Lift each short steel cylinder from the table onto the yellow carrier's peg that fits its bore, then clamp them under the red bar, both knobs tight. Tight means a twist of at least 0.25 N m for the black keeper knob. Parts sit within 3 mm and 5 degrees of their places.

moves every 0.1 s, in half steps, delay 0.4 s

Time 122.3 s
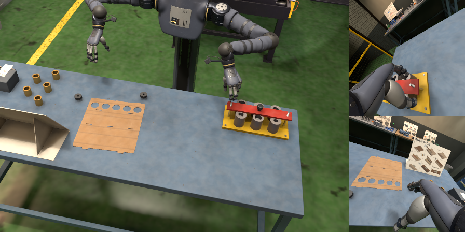C546 R414793644525596486452500412096t515488623i521606624m504606625r487607622l472604602e387761749 L578801586509600498472504596064t515493625i524412626m506415625r490460566l478461560e636766652

L398500528501536504500i500499500
L400500528500536502500
L400500529502534501500
L400500529503534503500
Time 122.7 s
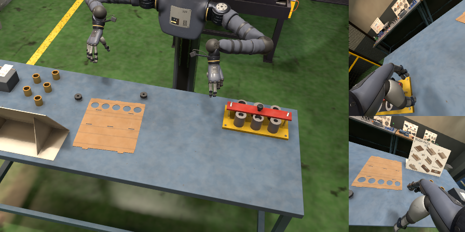C546 R414793644525596486452500412096t515488623i521606624m504606625r487607622l472604602e387761749 L556801592507600498495502600059t515489624i523416625m506416625r490460566l478461560e627767644

L400500528503534503500e443500471
L400500528501534504500
L400498528501534504500
L400502529503532503500
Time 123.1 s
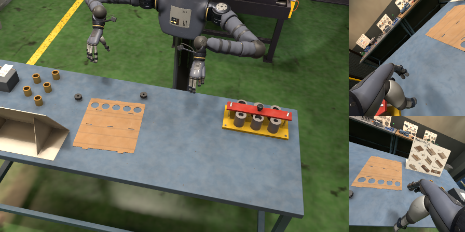C546 R414793644525596486452500412096t515488623i521606624m504606625r487607622l472604602e387761749 L534801598505600498521501598062t515491624i524415625m506415625r490460566l478461560e616769636

L400506529502530501500
L400512529500530502500
L402520527501528504500e425508490
L406530526501526504500
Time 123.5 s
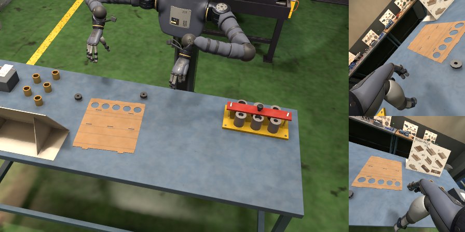C546 R414793644525596486452500412096t515488623i521606624m504606625r487607622l472604602e387762748 L512801604503600498546500589062t515491624i524415625m506415625r490460566l478461560e602769630

L413544524500522502500
L425562521500518502500
L442578517500512502500
L464586511
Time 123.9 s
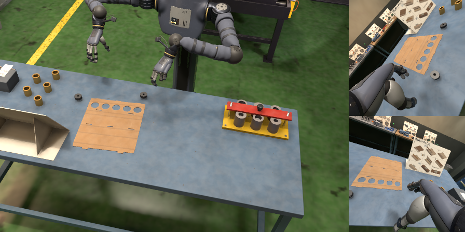C546 R414793644525596486452500412096t515488623i521606624m504606625r487607622l472604602e387762748 L490804611502600500564499577062t515491624i524415625m506415625r490460566l478461560e585771627

L483576504e490538511
L496558501e500522506
L502530500e503512503
L502510500
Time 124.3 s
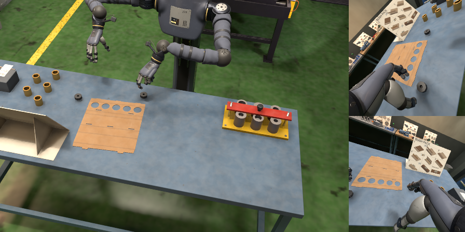C546 R414793644525596486452500412096t515488623i521606624m504606625r487607622l472604602e387762748 L473817615501600500574499567062t515491624i524415625m506415625r490460566l478461560e572778627

hold
hold
hold
Ri501500500r500492501l500498501
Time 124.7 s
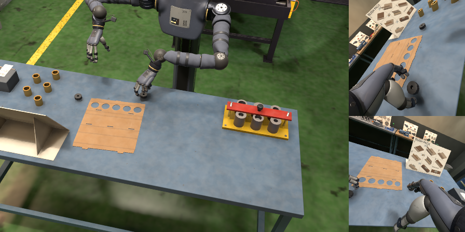C546 R414793644525596486452500412096t515488623i521606624m504606625r487607622l472604602e387761749 L471829616501600500574499567062t515491624i524415625m506415625r490460566l478461560e570784629

Ri502500500m501500500r500462496l502480507
Rm502500500r502437471l505448498
Ri502500500m502500500r502445450l507438471
Rr502472451l505457452
Rr501495472l502486460
Rl501499484
